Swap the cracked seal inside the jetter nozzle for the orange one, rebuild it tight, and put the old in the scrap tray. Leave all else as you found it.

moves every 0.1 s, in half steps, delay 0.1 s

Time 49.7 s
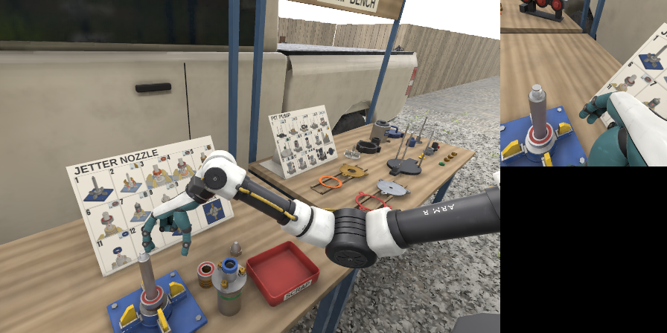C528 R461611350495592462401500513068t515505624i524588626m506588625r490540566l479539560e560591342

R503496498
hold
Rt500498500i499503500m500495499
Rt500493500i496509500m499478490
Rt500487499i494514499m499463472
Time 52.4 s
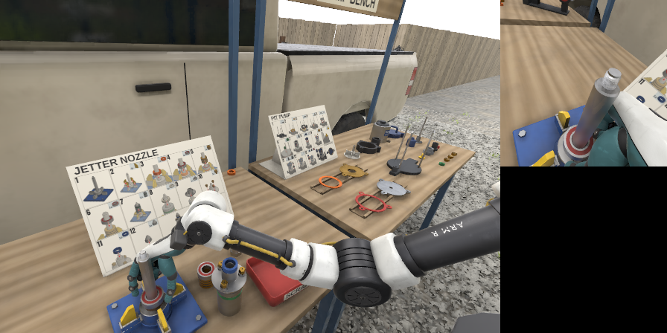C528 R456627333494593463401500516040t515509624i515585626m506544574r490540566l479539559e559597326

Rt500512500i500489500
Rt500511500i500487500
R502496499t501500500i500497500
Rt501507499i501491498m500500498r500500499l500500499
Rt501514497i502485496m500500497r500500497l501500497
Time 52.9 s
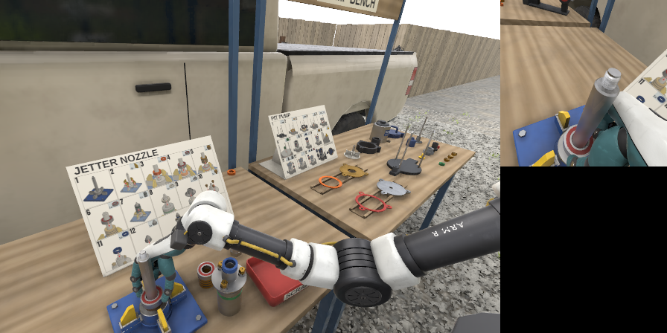C528 R456627333494593463401500516027t515517625i515574626m506544574r490540566l479539560e559597326

Rt501517497i502484496m500500497
R503494498t501520496i502482496m500500497r500500497
R503480498m500500497r500500497l501501497
R502464499m500500497
R502444499m500500497r500500497
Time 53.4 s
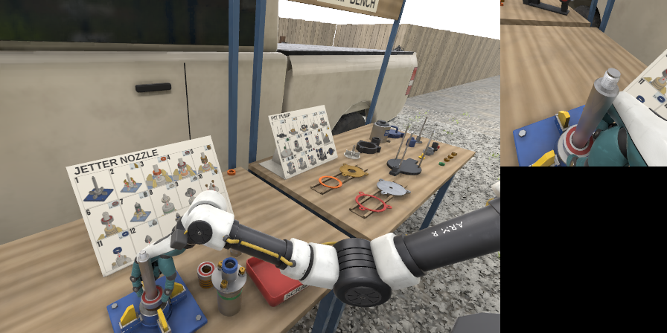C528 R456626333494593463401500516025t515518624i515573626m506544570r490540562l479539556e559597326

R502428499t501518496m500500497r500500497l500500498
R502406499
R502392499m500500497r500501498l500500498
R502386499
R502390499502500499500
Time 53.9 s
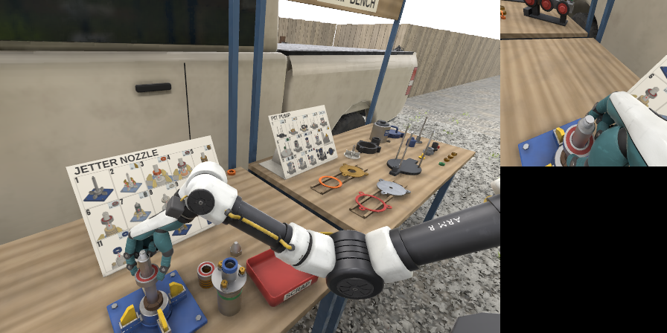C528 R456606333494593463401500516025t515518624i515573626m506544565r490540558l479540553e555593328

R504404502m500501498r499501499l500501499
R507422512
R517446540
R527466567500498500500r500501499l500501499
R534490587
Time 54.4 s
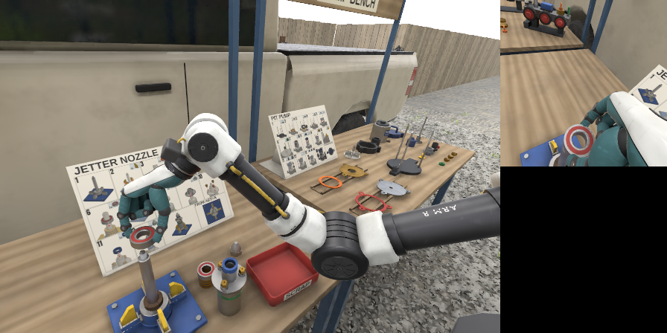C528 R458585337494593464401500516026t515518624i515573626m506545563r490541557l479541551e549584332

R537510595500498500500
R535536589500498500500
R531558576
R524578560500498500500
R519588546
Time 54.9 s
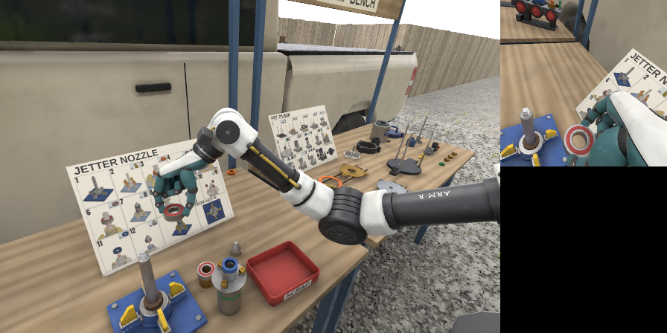C528 R466591360495593463401500514026t515518624i515573626m506545562r490542556l478542551e560584351

R515596534
R512600526501500502500
R510604517
R507602510
R505596506
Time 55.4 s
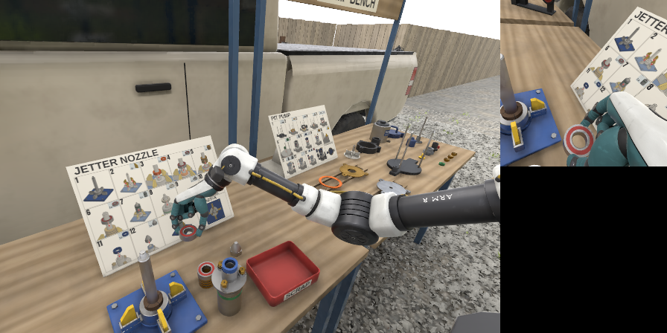C528 R469617370495593463401500513026t515518624i515573626m506545562r490542556l478542551e568589354

R504586502
R503570498
R503554498
R502532499
R502520499
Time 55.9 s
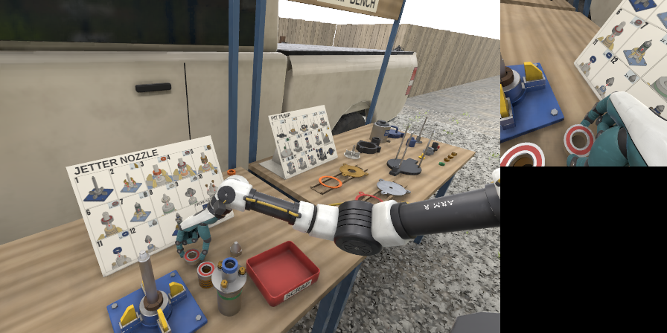C528 R469639371495593463401500513026t515518624i515573626m506545562r490542556l478542551e568592350

R502506499
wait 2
Rt500509499i501490498
Rt500499500i500499500
R502494496t500498500i500502500
R503490498t500496500i500504500
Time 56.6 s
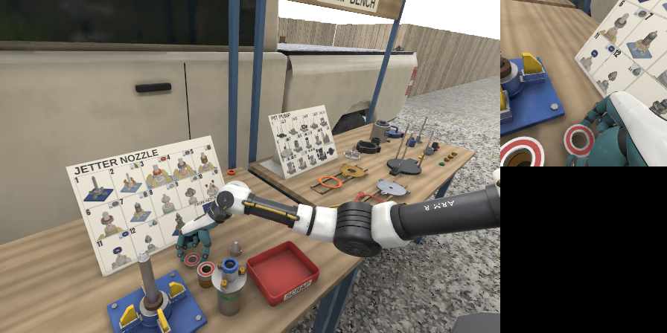C528 R469642371495593464401500513028t515517624i515574626m506545562r490542556l478542551e567592350

R502468499t500491500i500512500m500499503r500499502l500499501
R502446503t500491500m500499507r500497503l501497503
R504440509t500496500i500507500m500498507r500499506l501498505
R504446512i500501500m500499507r500499504
R496444501m500500505r500500503l500500502
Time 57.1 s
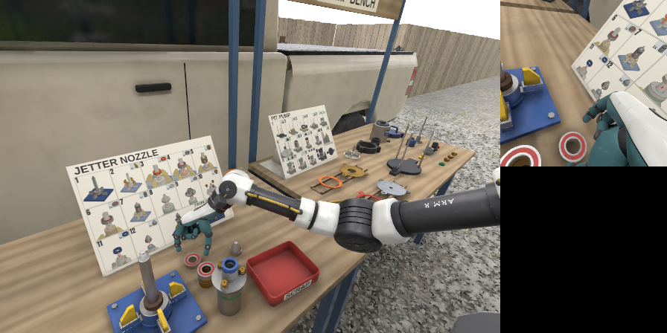C528 R470633372495593464401500514041t515508624i515585626m506543569r490540561l479539554e569591352

R489440481m500501504r500500502l500500503
R481438460500502500500r500500502
R478442446r500500502l500500503
R482456451r500500502
R486468461r500500502
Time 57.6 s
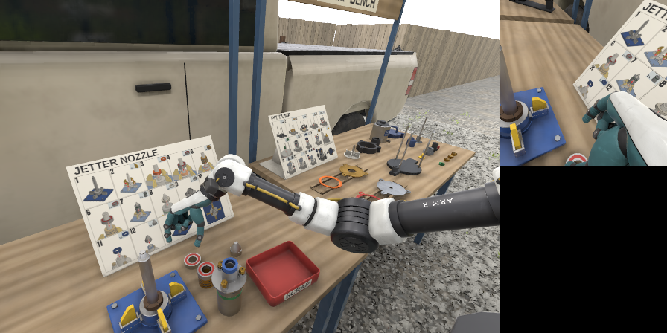C528 R465619365494593464401500515040t515509624i515585626m506544574r490540564l478539558e566590351

R483468453500502500500
R477464435l501500501
R474472417
R476488413500502500500
R483502429
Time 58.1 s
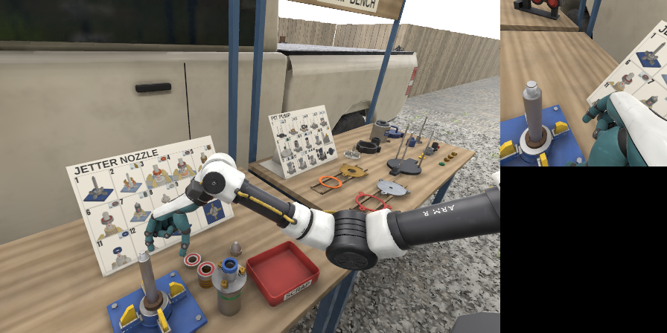C528 R460613349494593464401500516040t515509624i515585626m506544574r490540566l479539560e560592341

R491512450
R494528455
R495542449
R497552458
R498556474
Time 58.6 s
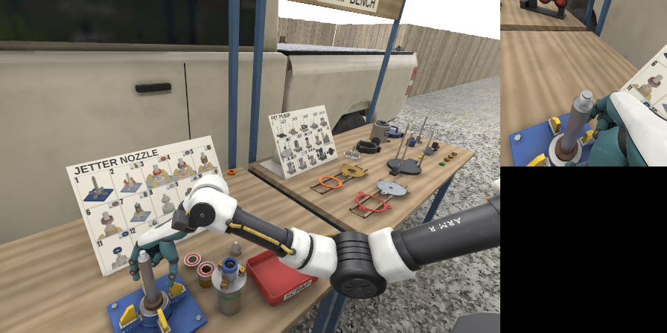C528 R457620335494593464401500516040t515509624i515585626m506544574r490540566l479539560e558596329

R499546488
R502534496
R502516499
R502504499
hold
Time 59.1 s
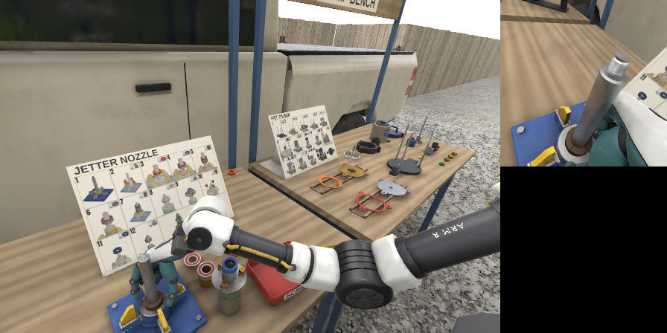C528 R456630333494593464401500516040t515509624i515585626m506544574r490540566l479539560e560598326

hold
Rt500512500i500490499
hold
Rt500511500i500489500
Rt500509500i500489500
Rt500497500i500489500
Ri500488500
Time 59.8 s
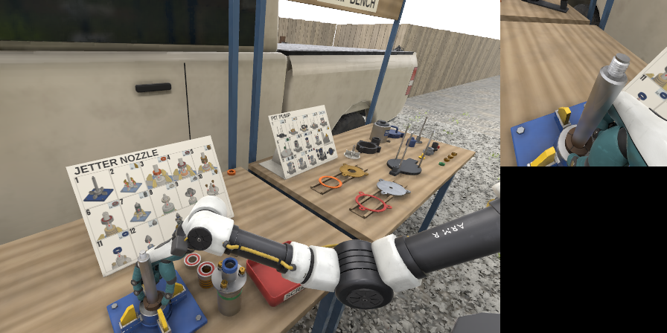C528 R457630333494593464401500516024t515519625i515572626m506544574r490540566l479539560e560598326

Rt500504499i500496499l500500499
Rt500511498i501493497m500500497r500500498l500500498
R506488498t501513498i502493497r500500497l500500497
R503472498t501515498i502488497m500500497
R502452499i502485497m500500497r500500497l501500497
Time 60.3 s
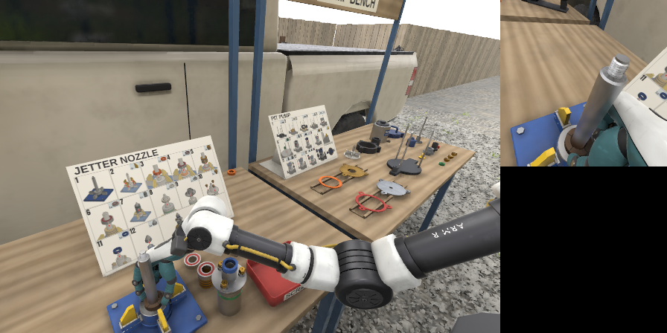C528 R456630333494593464401500517022t515520624i515569625m507544572r490540564l479539558e560598326

R502430499m500500497r500500497
R502410499m500500497l501501498
R500390497m500500497r500500497l500500498
R502382496
R503380498t501514497m500500497r500501497l500500498
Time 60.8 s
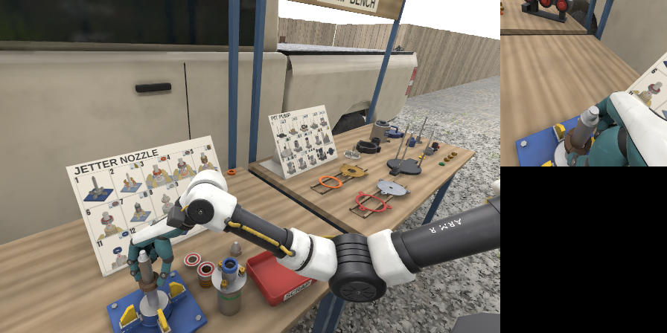C528 R456611333493593464401499517021t515520625i515568626m507544567r490540560l479540554e556594327

R504392499t501516497i502484496m500500497l500501498
R507412500
R524436505499508498500m500501498r499501499l500501499
R547456513500520500500i502485496l500501499
R570472521500530500500
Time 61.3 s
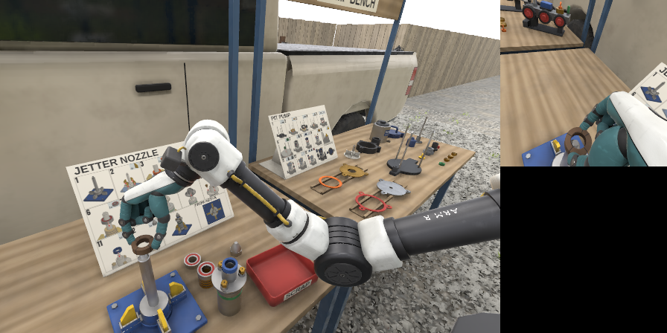C528 R458587334493593464402500519021t515520625i515568626m507544564r490541557l479541552e550587329

R585484525500536500500r500501499l500501499
R590492529499540498500
R590496529499540498500
R590500529500540500500
R589506527500540500500
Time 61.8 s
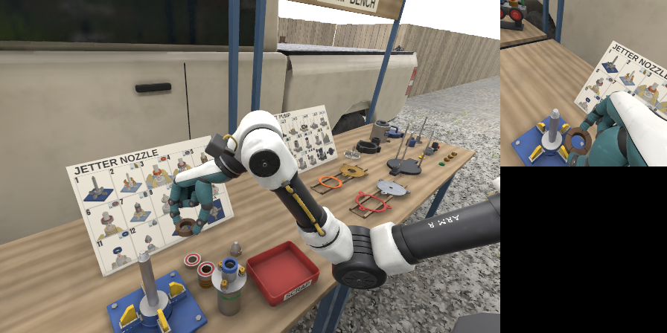C528 R479583341481593468413500549021t515520625i515568626m507545563r490542556l478542551e563597335

R592512527500540497500
R592516527500540497500
R590524529499540498500
R590534529500540500500
R589548527502540499500
